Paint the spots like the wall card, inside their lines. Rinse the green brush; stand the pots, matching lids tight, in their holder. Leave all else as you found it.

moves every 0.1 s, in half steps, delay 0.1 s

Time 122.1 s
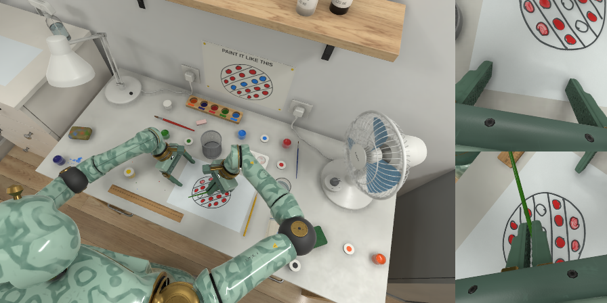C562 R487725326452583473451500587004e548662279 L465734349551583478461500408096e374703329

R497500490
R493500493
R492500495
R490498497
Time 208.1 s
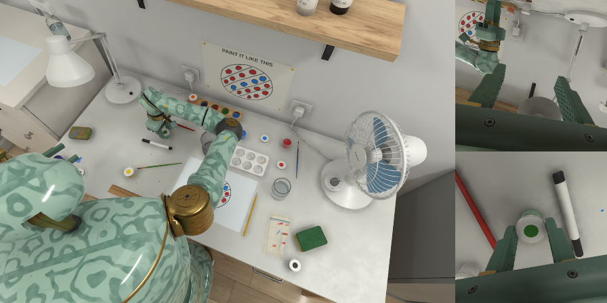C562 R438729392500600500457500410037e506681366 L370694353558517579419500559064e289658262

hold
hold
hold
hold
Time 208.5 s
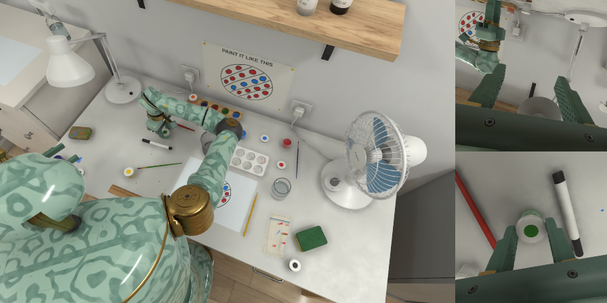C562 R438729392500600500457500410037e506681366 L370694353558517579419500559064e289658262

hold
hold
hold
hold
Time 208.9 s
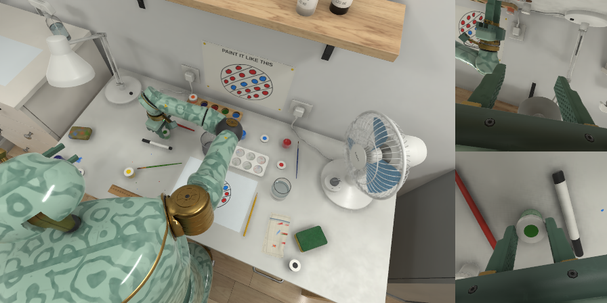C562 R438729392500600500457500410037e506681366 L370694353558517579419500559064e289658262

hold
hold
hold
hold
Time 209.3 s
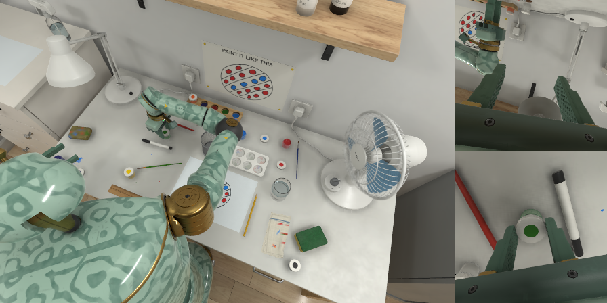C562 R438729392500600500457500410037e506681366 L370694353558517579419500559064e289658262

hold
hold
hold
hold
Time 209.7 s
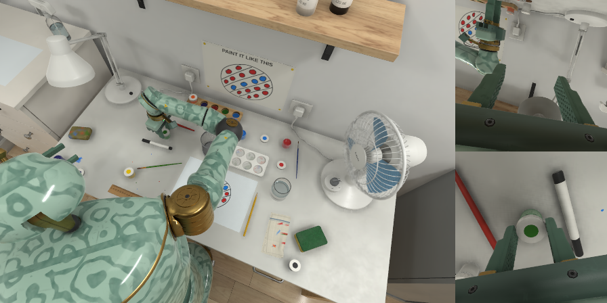C562 R438729392500600500457500410037e506681366 L370694353558517579419500559064e289658262

hold
hold
hold
hold
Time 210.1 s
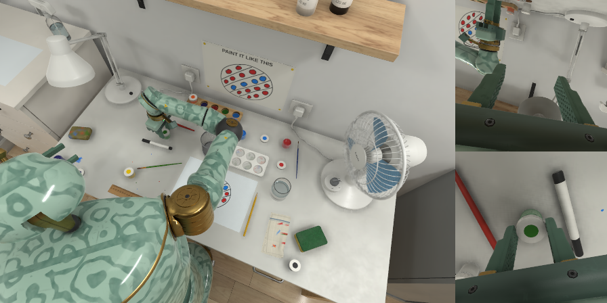C562 R438729392500600500457500410037e506681366 L370694353558517579419500559064e289658262

R500470498500496500500 L548506504500520500500
R500434494500486500500 L597514506500540500500
R503424484500456500500 L617518505500546500500
R504436474500426500500 L616518501500546500500
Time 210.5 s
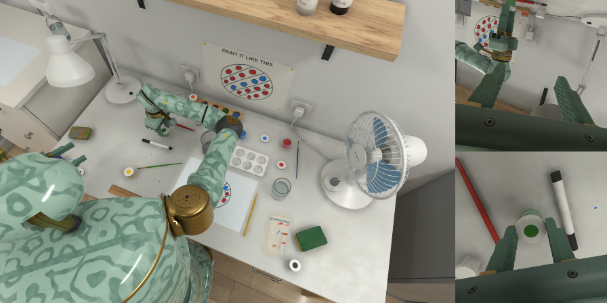C562 R438721391500600500465500406037e507674367 L383696354572517567432500573064e292663276

R504458474500426500500 L598514500500540500500
R504478478500440500500 L572512500500530500500e534616527
R502486480500446500500 L560510501500526500500
R502484478500440500500 L568512501500528500500
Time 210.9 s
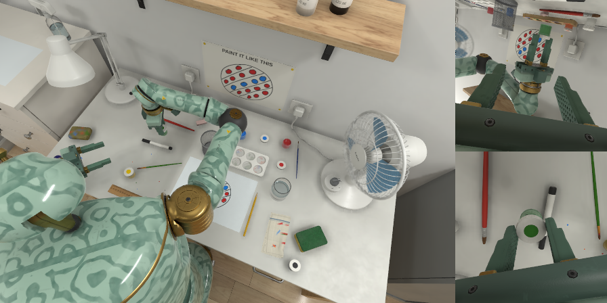C562 R439713386500600500515500401037e509668367 L402699355587518546453500588064e299684285

R504480474500422500500 L588514501500536500500
R505478467500408500500 L604516502500544500500
R505478467500404500500 L610516501500546500500
R505478465500402498500 L592514501500538500500
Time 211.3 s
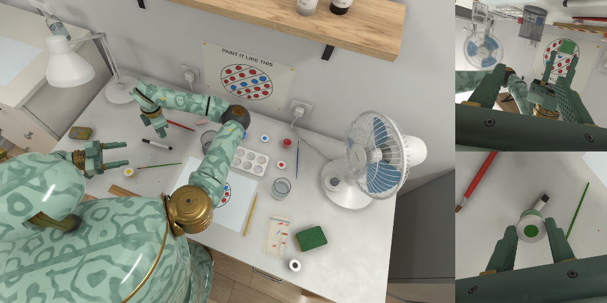C562 R439709381500600500562501422037e511664367 L419701356596518524476500597064e310694296

R505478465500400498500 L550508498500520500500
R505476465500400500500
R505476465500402500500
R505478465500402500500
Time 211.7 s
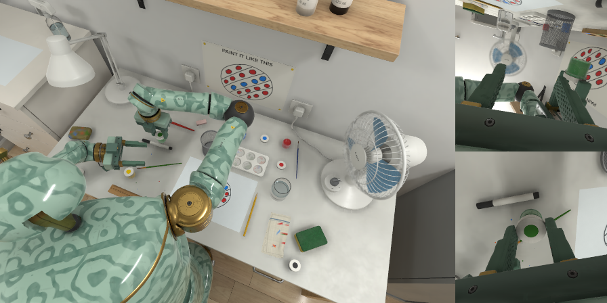C562 R441704373500600500600500494037e514656366 L431703356598517506493500600064e321698305

R505478465500402500500
R505478465500402500500
R503478466500402500500
R503478466500402500500
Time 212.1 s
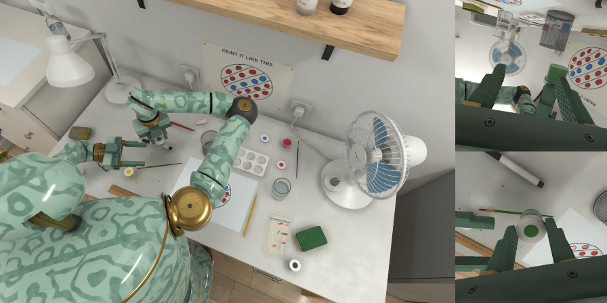C562 R442699366500600500578500562037e515650364 L431703356598517507493500600064e321698305

R499478466500402500500
R489482467500404500500
R469490468500412500500
R452500474500432500500
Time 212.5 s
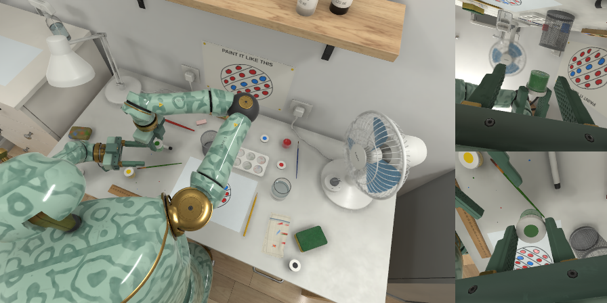C562 R441696359500600500517500599037e512645365 L431703356598517507493500600064e321698305

R436510483500464500500
R441514493
R468510497
hold
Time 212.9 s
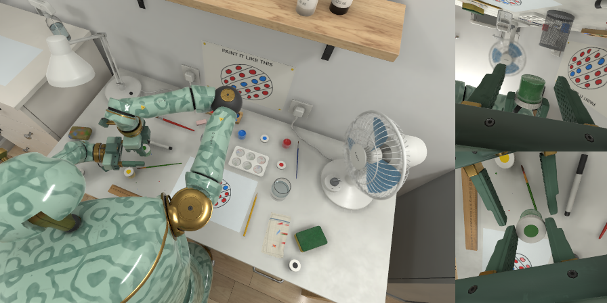C562 R429698356500600500493500600037e501645369 L431703356598517507493501600064e321698305

R502498500500500500500
R500498500
hold
hold
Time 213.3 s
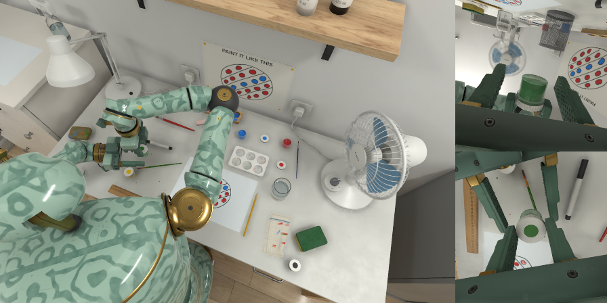C562 R429698356500600500493500600037e500645369 L431703356598517507493500600064e321698305

hold
L504494504500502500482
L509492507500502500460
L508494505502500500460
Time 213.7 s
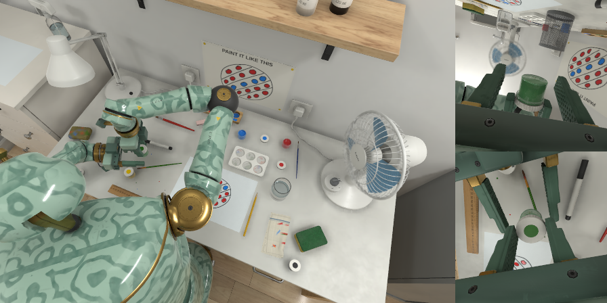C562 R428698356500600500494500600037e500645369 L431703356598517506494501600041e322698306

L504496500502500500469
L504496498500500500500
R500500498500506502500
R500500500500538502500
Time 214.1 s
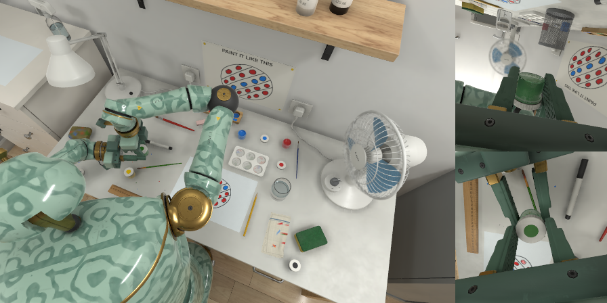C562 R429698356500600500494500600037e501645369 L432703357598517506494500600031e322698307

R498500500500572500500
R498500500500588500500
R498502498500590502500
R500502498500592502500
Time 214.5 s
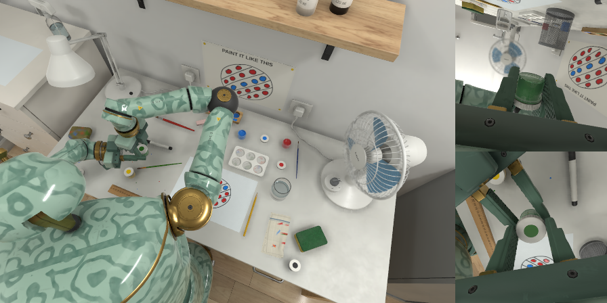C562 R429698356500600500544500590037e500648369 L432702357598517506494500600031e322698307

R500500500500592500500
R498500500500592500500
R500502500500596500500
R502502500502596500500
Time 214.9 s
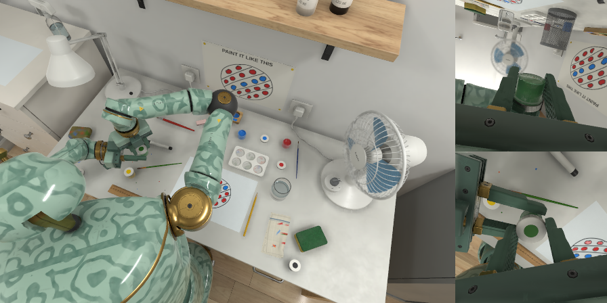C562 R429698355500600499590500544037e500652370 L432702357598518505495500600032e323698307

R502502500500596498500
R502502500500596498500
R502502500500596498500
R502502500500596500500
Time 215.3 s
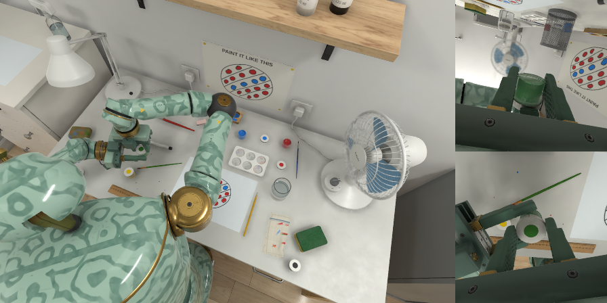C562 R428698355500600500598500478037e499656371 L432702357598518504496500600032e323698307

R502502500500594500500
R502502500500596498500
R500502500500590500500
R500504500500558500500
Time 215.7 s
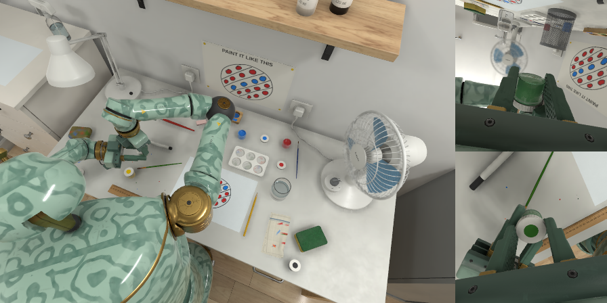C562 R429698355500600500563500422037e498661371 L432702357598518505495500600033e323698307

hold
R502502500
hold
L498496500500496500533
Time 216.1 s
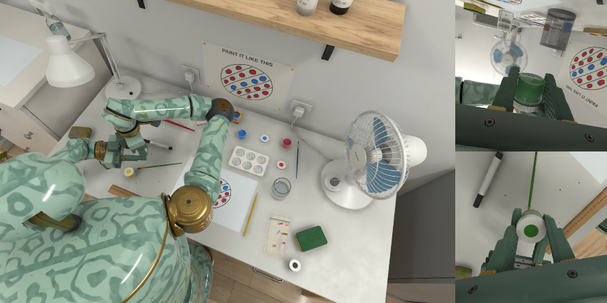C562 R429698355500600499550500413037e498662371 L432703357598518505495500600031e323698307

hold
hold
R500500500502502500500
R506496500
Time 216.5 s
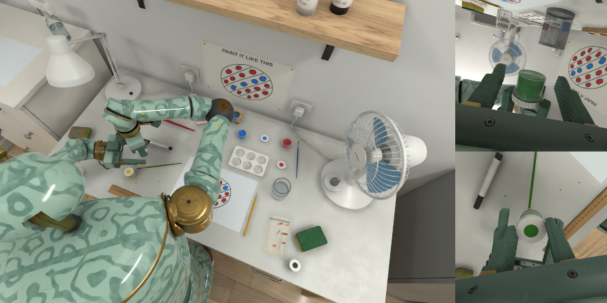C562 R429698355500600500548500412037e498662371 L432702357598518506493500600064e322697307

R530484500
R559476505500492500500
R571488531500458500500
R571508557500420498500
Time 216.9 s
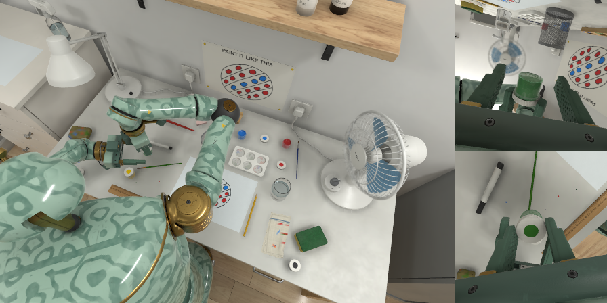C562 R437695357499600501553501415037e509659368 L432702357598518507493500600064e322697307

R570518569500402498500
R568518571502398500500
R570516571502398500500
R570516571502398500500
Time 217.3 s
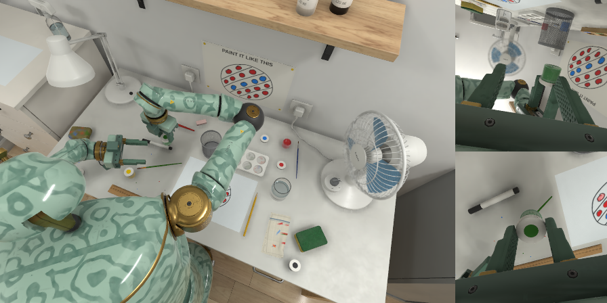C562 R450699370500600499593500463037e522656362 L432702357598518507493500600064e322697307

R568518571502398500500
R568518571502398500500
R568516571504398500500
R570516571504398500500
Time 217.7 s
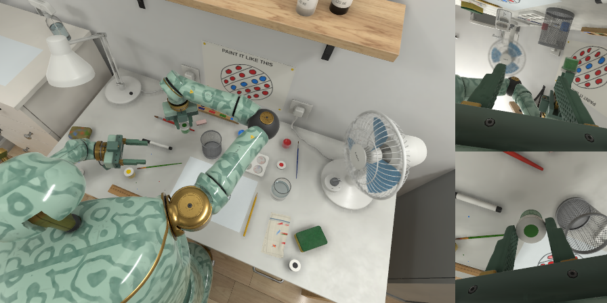C562 R467703388499600499589501546037e532654354 L432702357598518507493500600064e322697307

R568518571502398498500
R568518571502396498500
R568518571502398500500
R568518571502398500500
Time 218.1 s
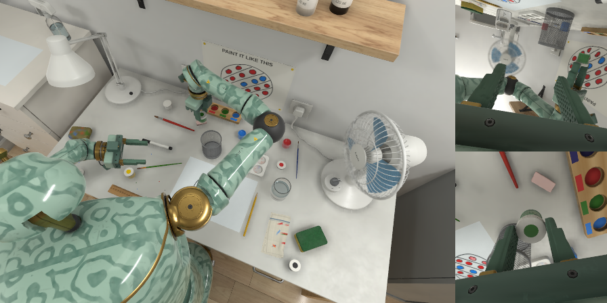C562 R481707403500600499532501595037e534654352 L432702357598518507493500600064e322697307

R568518571504398500500
R566520569504400500500
R557534562502412498500
R546548549502430498500
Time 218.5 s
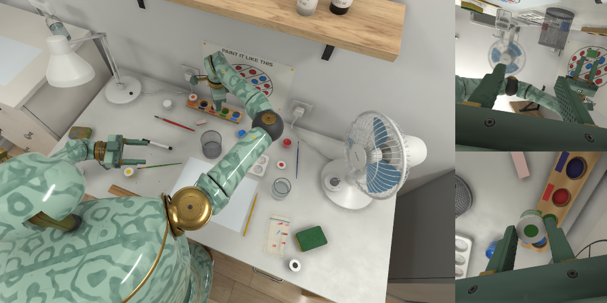C562 R496712418499600499460500592037e531654355 L432702357598518507493500600064e322697307

R524534528502458498500
R507512509
hold
hold
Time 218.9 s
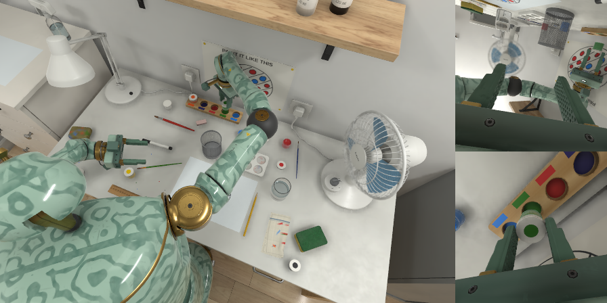C562 R501718423500600500438500579037e529656356 L432702357598518507493500600064e322697307

hold
hold
R498514500
R498530502
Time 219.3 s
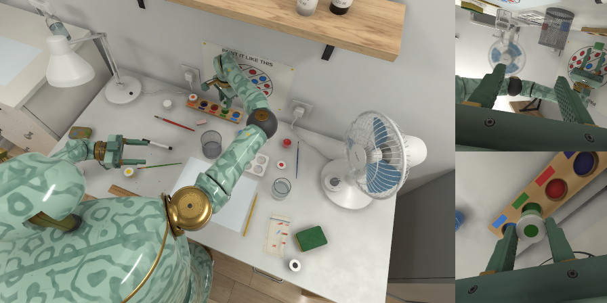C562 R500718423500600500438500579037e529656357 L432702357598518507493500600064e322697307

R500534502
R500528498
R500524498
R502520498
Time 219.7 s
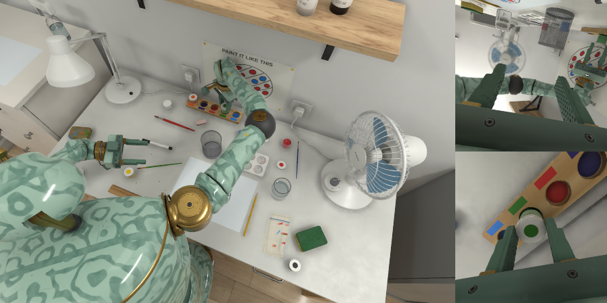C562 R500726424500600500438500579037e528659357 L432702357598518507493500600064e322697307

R502512500
hold
hold
R500500500500500500510
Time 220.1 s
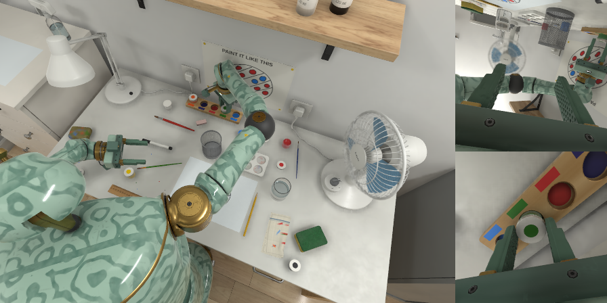C562 R500728424500600500438500579037e528660357 L432702357598518507493500600064e322697307

R500500500500500500509
hold
hold
R494474494500500502500 L486510473501516510488
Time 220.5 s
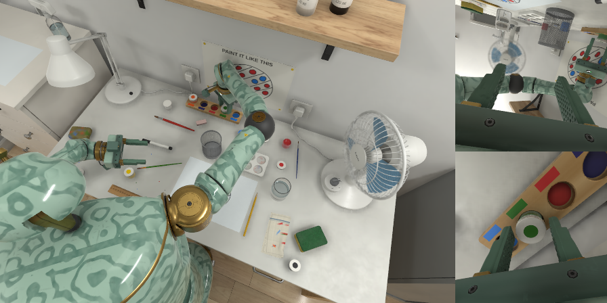C562 R500728424500600500438500579046e528660357 L432702357598518507493500600064e322697307

R483430485496502506500 L456530429502542528500
R459416467489506517500 L430542403505558542500
R425440444478510530500 L414544401510564547500
R402466430471514540518 L401542414514568547500
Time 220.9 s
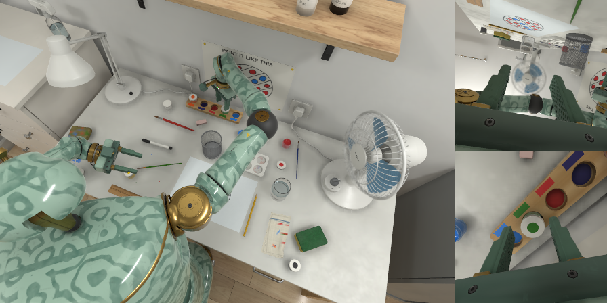C562 R496717420494600496440499580046e530656356 L424708345592535483518499598052e318691307

R396474424471514542500 L390538428520568545500
R394472422473514544500e519514484 L383534445525568540500
R394470422474516546500e519516484 L381530461531568538500
R394470424474516548500 L380524483535568533500
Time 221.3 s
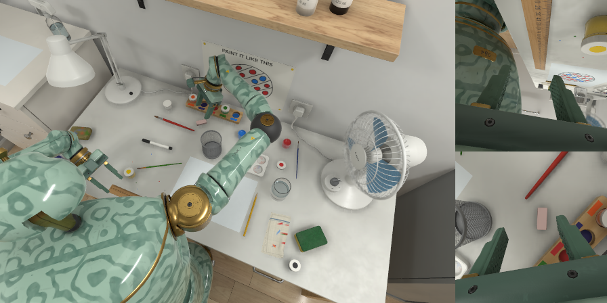C562 R471709403460589478450499587064e534658353 L398717328554569452567499574052e312675308

R394470424476516550500 L382518505538568529500
R396470426478516550500 L387512523542568525500
R396468426478516550500 L397506538546566520500
R396466428480516550500 L410500553547566514500
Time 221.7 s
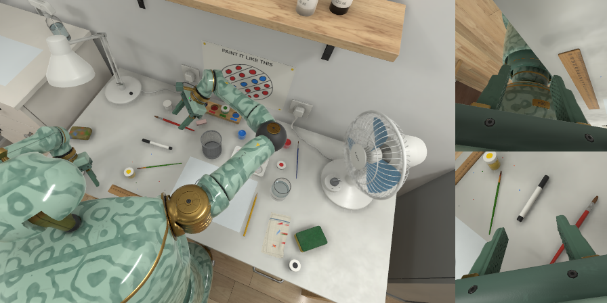C562 R449703387430565471461499592064e538665349 L374721331516590459594498533052e308668306

R398466430482516552500 L425494564547568508500
R398466430484516551500 L443500569546564502500
R400466432484516551500e492540499 L461514569542558497500
R423474446487512541500e490536501 L476520554532542497500
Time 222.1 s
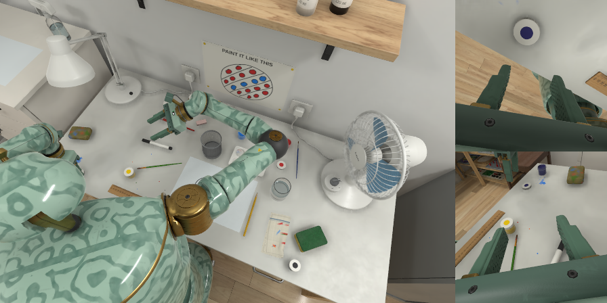C562 R427696371409532474472499596064e538672347 L360721344500599489599499486052e305672301

R464488475494508521500 L490512527516520499500
L498502506
hold
hold
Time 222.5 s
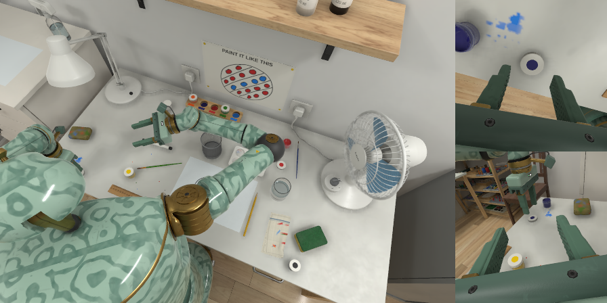C562 R420694366404518477477500597064e538675347 L358723350500600499596500473052e305675300

L502520498
L504540496
L502546496e505540490
L500540498
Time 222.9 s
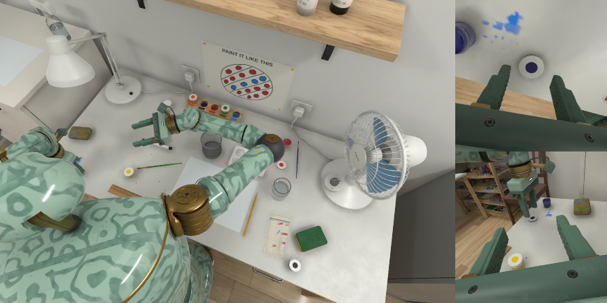C562 R420694367404518477477500597064e538675347 L358729349500600499596500473052e306680299

L500528498
L502514500502500500492
hold
hold
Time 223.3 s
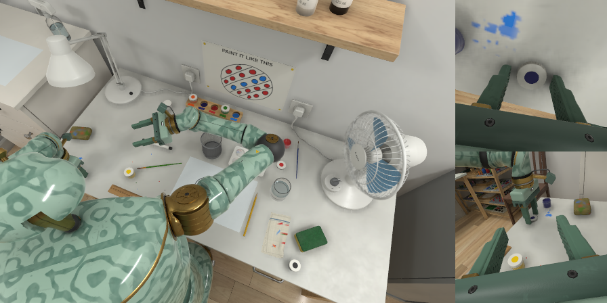C562 R420694367404518477477500597064e538675347 L358735349500600500596500473044e306684298

L500498498
L500498498500500500460
L500498498500500500460
L500498500500500500490
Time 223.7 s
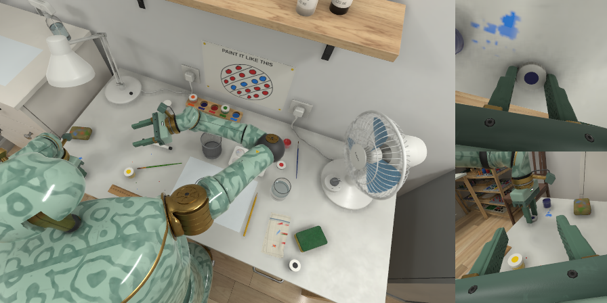C562 R420694367404518477477500597064e538675347 L358735349500600500596500473037e306684298

L500500500500500500490
L500490500500500500490
L496446502500492500500
L487400507500480500500
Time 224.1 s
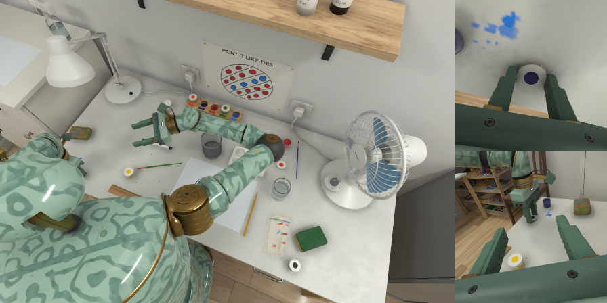C562 R420694367404518477477500597064e538675347 L358734349500600500596500473037e306683298

L466388521500454502500
L443406537498428502500
L418448555498416500500
L405494562500412500500
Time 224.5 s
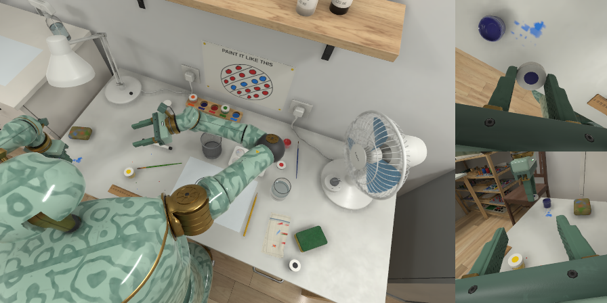C562 R420694366404517477477500597064e538675347 L349711355500600500599500513037e303664299

L410544557502412502500e500520498
L427572546502418502500
L460556525502450502500
L487522507
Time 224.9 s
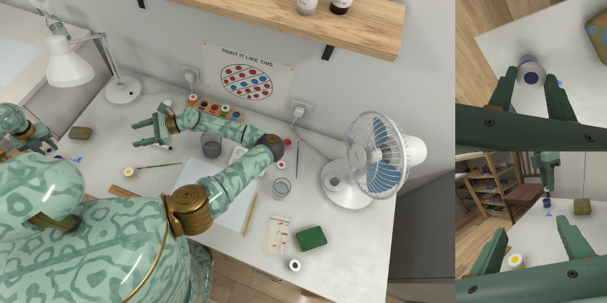C562 R420694367404518477477500597064e538675347 L331721366501600499573500568037e303669300

L500502498502498502500
L500500498
L504502496
L520510478
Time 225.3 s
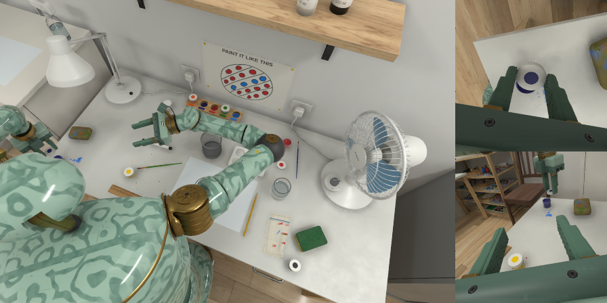C562 R420694367404518477477500597064e538675347 L331722367500600500571500570037e303669299

L533518463
L526520470
L511516487
L502514498
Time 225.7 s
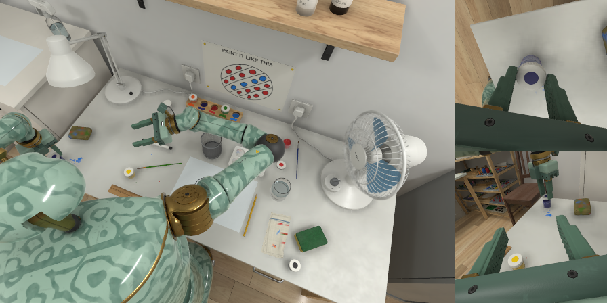C562 R420694366404518477477500597064e538675347 L336726361500600500572500570037e302671297

L500512500
hold
hold
hold
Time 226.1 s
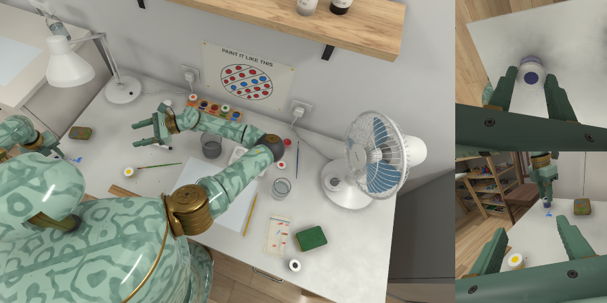C562 R420694366404518477477500597064e538675347 L336727361500600500572500570037e302671297

L500504500500542500500
L500506500500586500500
L500508498500604500500
L500508498500604500500
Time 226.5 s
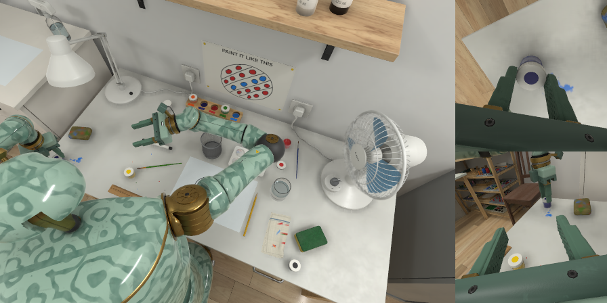C562 R420694366404518477477500597064e538675347 L336728362500600500593500536037e302674297

L502508498500604500500
L502508498498604500500
L500506498498606500500e508528499
L500506498500606500500
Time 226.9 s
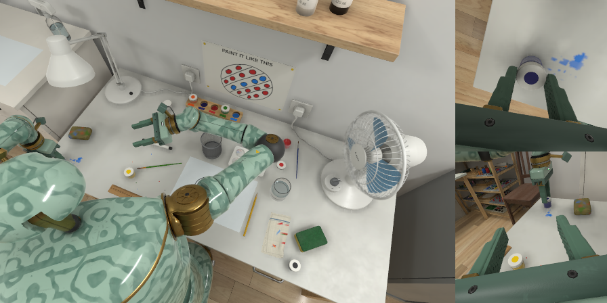C562 R420694366404518477477500597064e538675347 L336728361500600500596500471037e303676297

L500506498500604498500
L502506500500604498500
L500506500500604500500
L502506500500604500500
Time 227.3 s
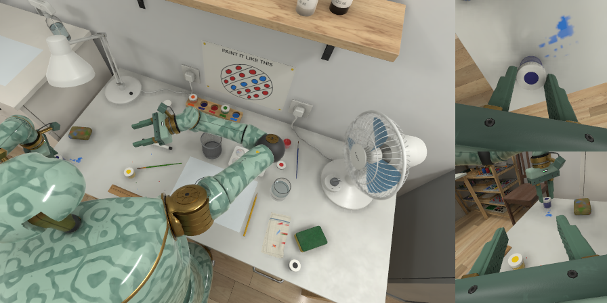C562 R420694366404518477477500597064e538675347 L336728361500600500539500408037e305682296

L502506500500604500500
L502506498500606500500e512528499
L502506498498606498500
L502506498498604498500
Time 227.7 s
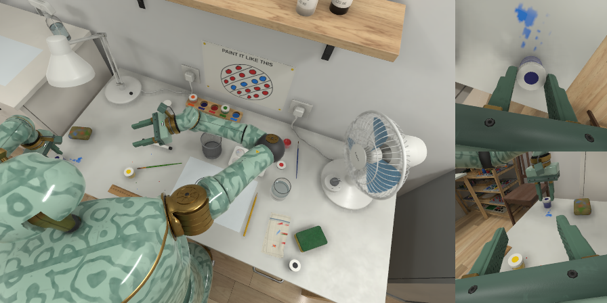C562 R420694366404518477477500597064e538675347 L336728361500600500464500407037e306686296

L502506500500604500500
L502506500500604500500
L500506498500604498500e516530501
L500506498500606498500
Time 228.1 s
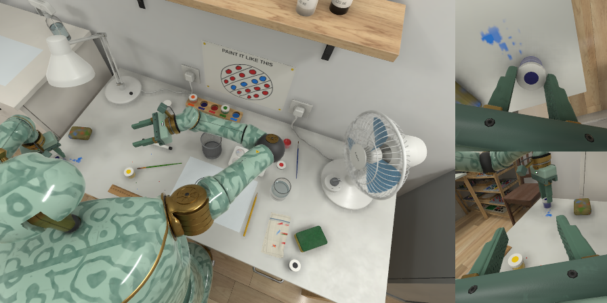C562 R420694366404518477477500597064e538675347 L336728362500600500409500458037e309691296

L502506498500606500500
L502506500500604500500
L502506500498604498500e506510502
L500506498498598498500e498500500
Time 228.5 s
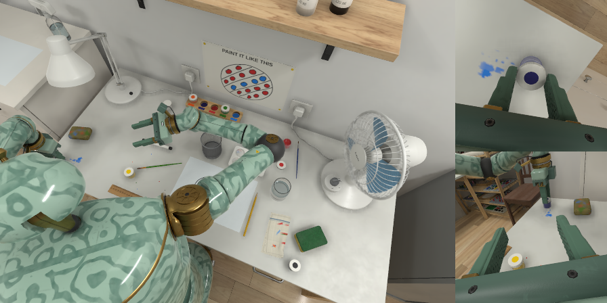C562 R420694366404518477477500597064e538675347 L336728361500600500406500533037e311694297

L500506498500562498500
L500506498500524500500
hold
hold
